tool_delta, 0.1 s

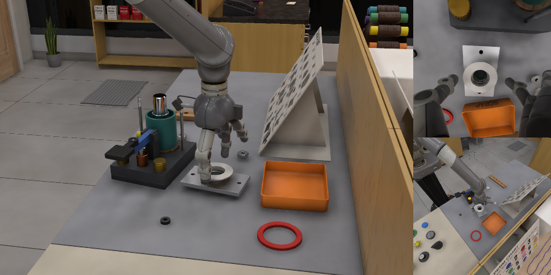R 13 558 1059, 1 100 2, 38 -2 92, 103, tips 0 -65 176, 30 123 158, 0 62 178, -30 123 158. Base. Camera 625, -1 42 91, 100 2 0

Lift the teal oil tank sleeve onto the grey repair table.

R499500491500500500501t500501500i500501499m500500500r500501500 B500500500
